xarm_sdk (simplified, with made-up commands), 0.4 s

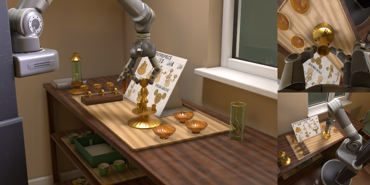R 490 -228 990, 0 0 -100, -51 86 0, 38, tips 0 -33 176, 30 104 173, 0 28 177, -30 95 176. Base. Camera -715 -1387 1374, 69 68 -26, 70 -71 -1
arm.set_servo_cartesian([489.8, -227.8, 990.0, -179.9, 0.0, -149.3])
arm.set_gripper_position(213)
arm.move_thumb(0.0, -33.1, 175.7)
arm.move_index(30.3, 104.1, 172.8)
arm.move_middle(0.0, 28.3, 177.2)
arm.move_ring(-30.3, 94.8, 176.5)
base.move(0.0, 0.0, 0.0)

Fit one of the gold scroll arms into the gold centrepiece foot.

arm.set_servo_cartesian([490.1, -227.7, 991.9, -179.9, 0.0, -149.3])
arm.set_gripper_position(304)
arm.move_thumb(0.0, -40.3, 175.6)
arm.move_index(30.3, 117.9, 163.2)
arm.move_middle(0.0, 36.8, 177.6)
arm.move_ring(-30.3, 118.8, 161.9)
